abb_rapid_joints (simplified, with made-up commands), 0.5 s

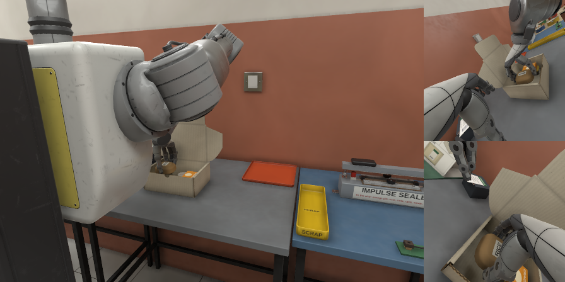R joints 107 16 -121 115 45 -61 135, 537 104 880, 0 -4 -100, 99 13 -1, 72, tips 11 7 134, 25 94 136, 7 95 135, -11 93 131. L joints 4 71 -14 134 66 -42 5, 521 297 949, 22 -21 -95, -68 66 -30, 104, tips 9 10 133, 25 -112 135, 6 -113 135, -12 -114 131. Torso joints 722. Base. Camera -300 -426 1265, 90 35 -28, 35 -94 -2
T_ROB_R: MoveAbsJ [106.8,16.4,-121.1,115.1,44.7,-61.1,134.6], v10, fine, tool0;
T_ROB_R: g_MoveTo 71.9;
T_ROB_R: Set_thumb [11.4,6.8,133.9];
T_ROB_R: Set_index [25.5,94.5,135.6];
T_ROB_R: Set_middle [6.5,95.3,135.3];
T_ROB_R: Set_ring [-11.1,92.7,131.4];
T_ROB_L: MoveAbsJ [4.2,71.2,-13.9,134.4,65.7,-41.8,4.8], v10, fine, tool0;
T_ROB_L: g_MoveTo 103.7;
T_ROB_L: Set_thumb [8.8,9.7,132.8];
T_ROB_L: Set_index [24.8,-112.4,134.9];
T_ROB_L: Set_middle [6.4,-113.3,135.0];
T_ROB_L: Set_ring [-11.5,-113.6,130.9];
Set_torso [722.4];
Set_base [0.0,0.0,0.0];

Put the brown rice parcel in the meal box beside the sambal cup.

T_ROB_R: MoveAbsJ [98.8,12.9,-122.9,109.4,38.7,-62.5,135.6], v150, fine, tool0;
T_ROB_R: g_MoveTo 57.3;
T_ROB_R: Set_thumb [10.4,25.9,132.9];
T_ROB_R: Set_index [24.6,84.1,135.5];
T_ROB_R: Set_middle [6.6,88.9,135.0];
T_ROB_R: Set_ring [-11.0,90.1,131.3];
T_ROB_L: MoveAbsJ [4.0,71.0,-14.0,134.3,65.7,-41.6,4.6], v10, fine, tool0;
T_ROB_L: g_MoveTo 103.3;
T_ROB_L: Set_thumb [8.4,9.9,132.7];
T_ROB_L: Set_index [25.0,-112.2,134.8];
T_ROB_L: Set_middle [6.3,-113.2,135.0];
T_ROB_L: Set_ring [-11.3,-113.7,130.8];
Set_torso [724.0];
Set_base [0.1,0.0,0.0];
